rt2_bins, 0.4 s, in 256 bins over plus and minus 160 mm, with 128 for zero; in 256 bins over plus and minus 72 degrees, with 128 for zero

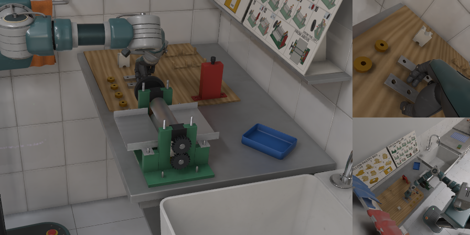R 514 149 872, -1 0 -100, 4 100 0, 39, tips 15 19 124, 23 74 125, 6 72 125, -10 40 65, -21 39 59. Base. Camera -12 -1479 1739, 33 79 -51, 93 -35 6

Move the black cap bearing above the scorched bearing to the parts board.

0 125 111 163 128 128 128 167 128 127 129 128 127 129 128 129 129 128 128 128 128 128 129 128 128 128
